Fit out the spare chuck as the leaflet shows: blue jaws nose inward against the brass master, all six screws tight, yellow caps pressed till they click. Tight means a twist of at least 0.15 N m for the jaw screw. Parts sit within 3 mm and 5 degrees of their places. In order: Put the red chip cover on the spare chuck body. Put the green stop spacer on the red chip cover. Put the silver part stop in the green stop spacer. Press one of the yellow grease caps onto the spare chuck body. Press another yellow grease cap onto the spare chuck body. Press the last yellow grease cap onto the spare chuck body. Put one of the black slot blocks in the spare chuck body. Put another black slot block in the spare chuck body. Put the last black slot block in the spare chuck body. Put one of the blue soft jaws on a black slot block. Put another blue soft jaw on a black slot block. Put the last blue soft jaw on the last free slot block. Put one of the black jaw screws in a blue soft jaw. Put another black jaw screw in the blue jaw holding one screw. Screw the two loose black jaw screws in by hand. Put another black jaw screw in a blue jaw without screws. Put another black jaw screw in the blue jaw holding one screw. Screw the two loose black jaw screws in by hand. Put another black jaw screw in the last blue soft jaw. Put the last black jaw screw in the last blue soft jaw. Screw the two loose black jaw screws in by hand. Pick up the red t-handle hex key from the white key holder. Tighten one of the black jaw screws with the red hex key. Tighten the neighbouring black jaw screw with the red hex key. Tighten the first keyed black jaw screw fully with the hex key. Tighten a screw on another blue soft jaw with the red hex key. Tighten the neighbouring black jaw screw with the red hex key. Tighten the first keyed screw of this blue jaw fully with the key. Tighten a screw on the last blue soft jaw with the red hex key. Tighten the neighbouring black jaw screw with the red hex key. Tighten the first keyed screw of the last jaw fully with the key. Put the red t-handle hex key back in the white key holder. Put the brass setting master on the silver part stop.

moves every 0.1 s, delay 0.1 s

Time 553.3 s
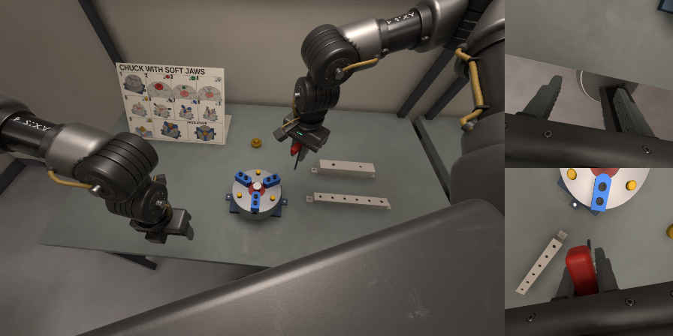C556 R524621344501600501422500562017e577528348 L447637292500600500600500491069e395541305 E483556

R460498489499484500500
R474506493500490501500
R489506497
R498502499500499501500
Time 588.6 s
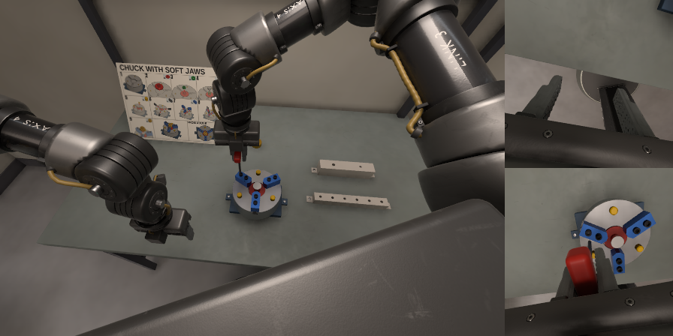C556 R487622343500600500598500518017e540519345 L447638292500600500600500491069e395541305 E483556

R499499500500444500500
R498499500500443500500
R498499500500443500500e493490494
R499499501500443500500e497495497
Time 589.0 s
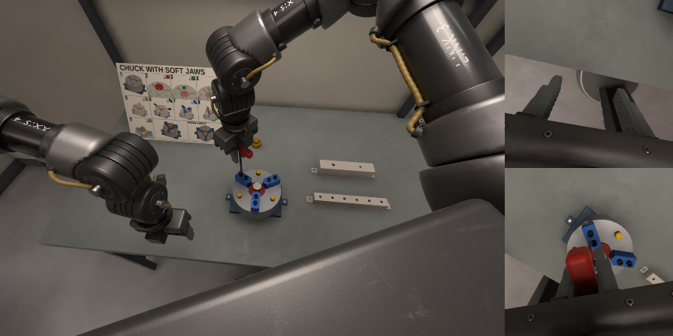C556 R487622343500600500553500585017e537514343 L447638292500600500600500491069e395542305 E483556

R500499501500444500500
R499500501500444500500
R499500501500443500500e502502502
R499499500500447500500
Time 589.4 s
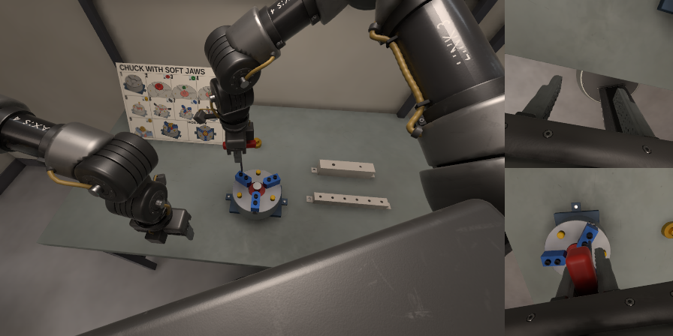C556 R486621343500600500473500596017e536514342 L447637292500600500600500491069e395541305 E483556

R499499500500451500500
R499499500500462500500e498498499
R499500500500474500500e505506504
R500500500500487500500
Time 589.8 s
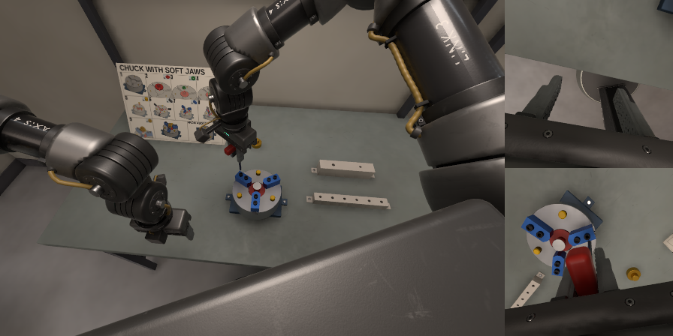C556 R486621344500600500421500561017e536515343 L447638292500600500600500491069e395542305 E483556

R501500501500496500500
R500499500
hold
hold
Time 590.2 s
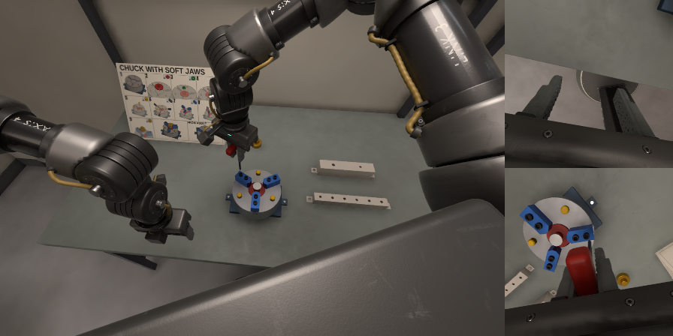C556 R486621344500600500416500555017e537515343 L447638292500600500600500491069e395542305 E483556

hold
R501503498500490500500
R502506497500479500500
R503507495499475501500
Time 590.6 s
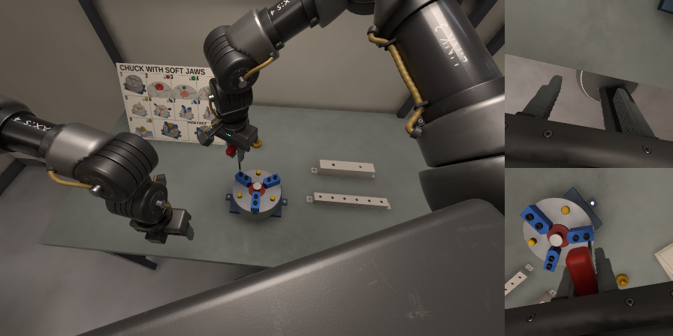C556 R486622343500600500411500546017e536515343 L447638292500600500600500491069e395542305 E483556

R503507495499476501500
R502507497500484500500
R501507499500495500500
R499505500500513500500
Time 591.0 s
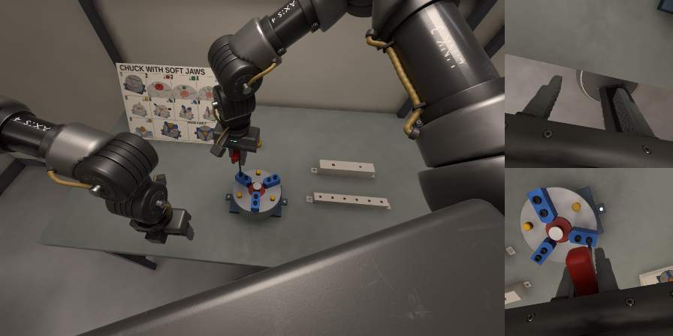C556 R487625342499600499402500520017e536517344 L447638292500600500600500491069e395542305 E483556

R498502500500529500500
R498500501500536501500
R498500501499535501500
R498500501500524501500
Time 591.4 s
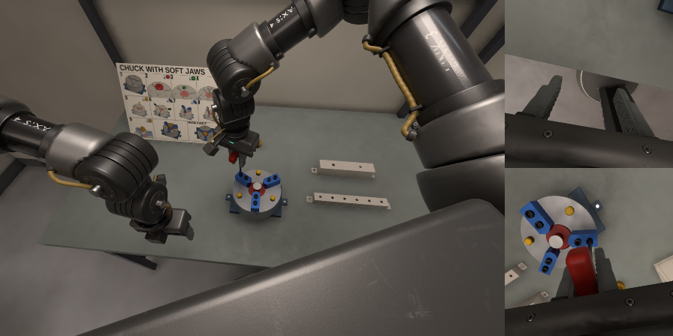C556 R487626342499600499416500555017e537520345 L447638292500600500600500491069e395542305 E483556

R499500500500512501500
hold
R500500501500504500500
hold
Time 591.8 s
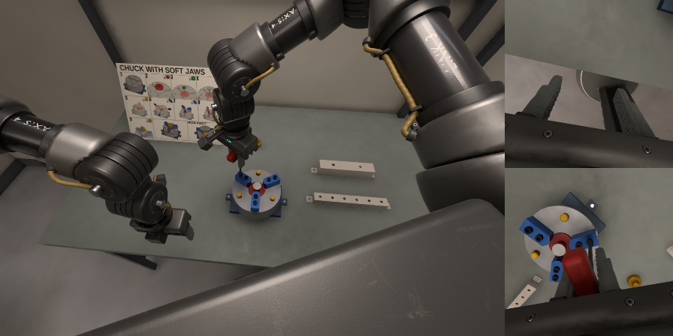C556 R486626342499600499424499565019e537520345 L447638292500600500600500491069e395542305 E483556

hold
R499500501500511500500
R499500501500518500500
R499500501500515500500
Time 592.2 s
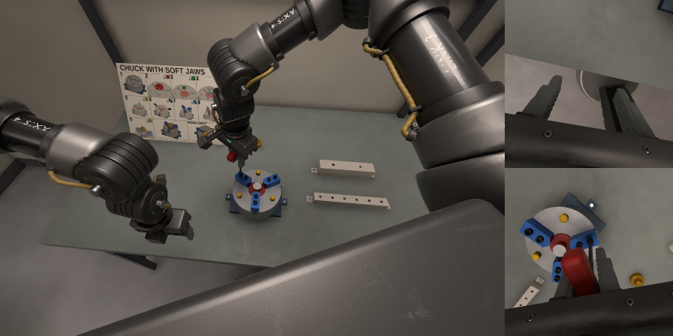C556 R486626342499600499431500572021e537521346 L447638292500600500600500491069e395542305 E483556

hold
hold
R499500500500483501500e497494497
R500499499500464501500
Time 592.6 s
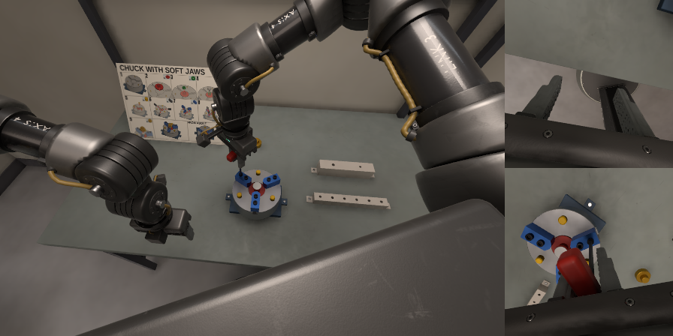C556 R486626342499600499426500567020e537520345 L447638292500600500600500491069e395542305 E483556

R501499499500472500500
R500499499500490500500
R500496499
R501493499
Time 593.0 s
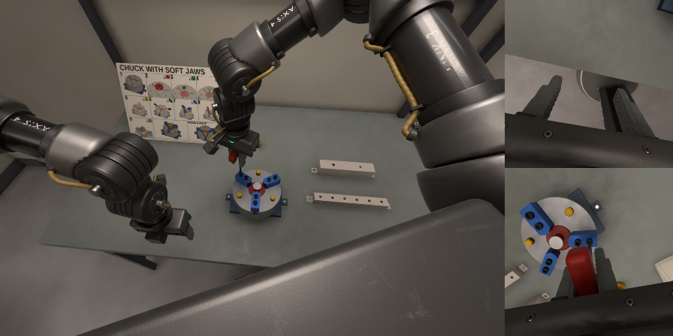C556 R487626342499600499411500546017e537518344 L447638292500600500600500491069e395542305 E483556

R503490499500502500500
R506489498500502500500
R509491497500503500500
R510495497500504500500
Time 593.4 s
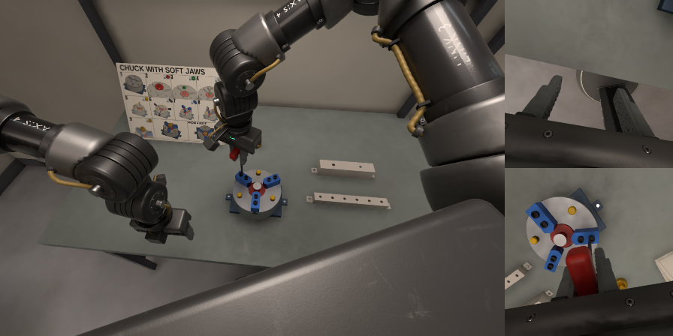C556 R489622341499600499413499548017e540515344 L447638292500600500600500491069e395542305 E483556

R507498497
hold
hold
hold
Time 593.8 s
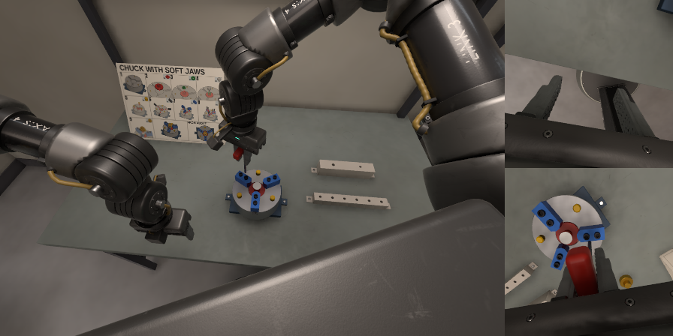C556 R490621340499600499414499550017e541514344 L447638292500600500600500491069e395542305 E483556

R501506496500495500500
R502512493500490500500
R502512495500492500500
R501508499500501500500
